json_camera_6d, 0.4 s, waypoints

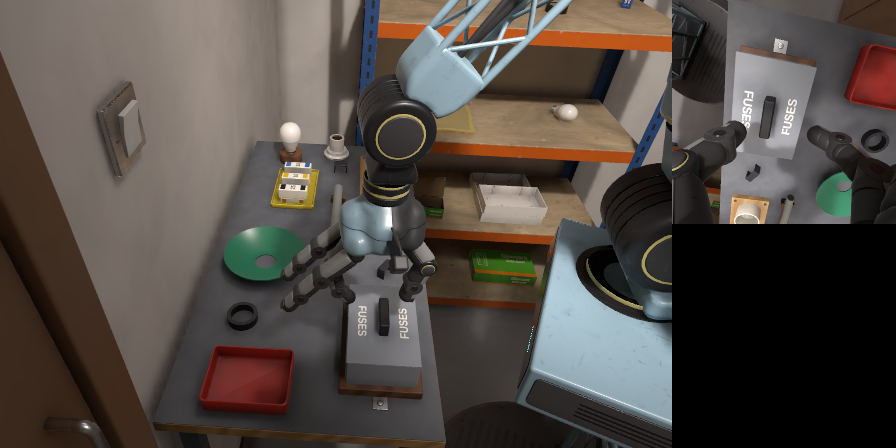R 55 100 720, -4 78 62, -100 2 -10, 65, tips 0 -53 176, 30 124 157, 0 36 178, -30 124 157. Camera 676, 3 -78 -62
{"arm": {"position": [0.055, 0.100, 0.720], "rotation": [0.089, 0.620, -0.779, -0.995, 0.022, -0.096], "gripper": 0.065, "thumb": [0.000, -0.053, 0.176], "index": [0.030, 0.124, 0.157], "middle": [0.000, 0.036, 0.178], "ring": [-0.030, 0.124, 0.157]}}

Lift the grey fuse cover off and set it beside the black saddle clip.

{"arm": {"position": [0.080, 0.092, 0.737], "rotation": [-0.056, 0.622, -0.781, -0.998, -0.067, 0.018], "gripper": 0.038, "thumb": [0.000, -0.035, 0.176], "index": [0.030, 0.124, 0.157], "middle": [0.000, 0.025, 0.178], "ring": [-0.030, 0.124, 0.157]}}
